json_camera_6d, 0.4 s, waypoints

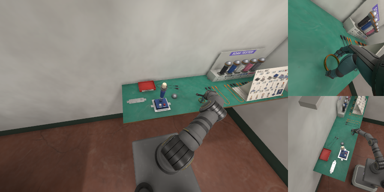R 559 40 923, 0 63 78, 64 -59 48, 54, tips 12 7 105, 20 74 105, 6 74 105. Base. Camera 1557, 0 -63 -78
{"arm": {"position": [0.559, 0.040, 0.923], "rotation": [-0.764, -0.501, 0.406, 0.645, -0.595, 0.480], "gripper": 0.054, "thumb": [0.012, 0.007, 0.105], "index": [0.020, 0.074, 0.105], "middle": [0.006, 0.074, 0.105]}, "base": [0.000, 0.000, 0.000]}

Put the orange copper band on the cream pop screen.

{"arm": {"position": [0.439, -0.014, 0.851], "rotation": [-0.872, -0.376, 0.312, 0.489, -0.678, 0.549], "gripper": 0.040, "thumb": [0.013, 0.014, 0.105], "index": [0.020, 0.071, 0.105], "middle": [0.006, 0.071, 0.105]}, "base": [0.000, 0.000, 0.000]}
